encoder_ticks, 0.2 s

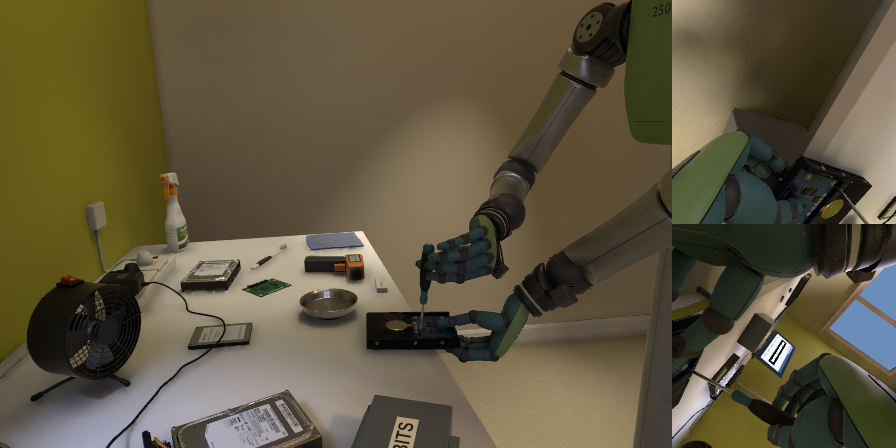R joints 19 24 -54 99 -32 -20 -27, 568 2 134, 99 -3 -13, 3 100 -7, 13, tips 13 30 126, 21 58 124, 4 58 123, -12 66 122, -27 70 109. L joints 63 15 -126 87 -9 -52 -80, 527 -25 4, 84 -54 -6, -4 -18 98, 10, tips 16 -30 126, 22 -56 124, 4 -54 121, -12 -53 120, -28 -62 109. Camera 878 607 373, -25 -94 -24, -96 27 -4
2260,2317,1435,3173,1689,1826,1741,13,13,30,126,21,58,124,4,58,123,-12,66,122,-27,70,109,2761,2216,618,3043,1950,1462,1137,10,16,-30,126,22,-56,124,4,-54,121,-12,-53,120,-28,-62,109

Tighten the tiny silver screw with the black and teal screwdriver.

2325,2386,1379,3160,1758,1931,1751,0,17,59,115,20,46,120,5,47,118,-12,65,122,-27,70,109,2760,2215,617,3041,1952,1461,1137,0,16,-52,120,21,-47,120,5,-50,119,-12,-53,120,-27,-63,109
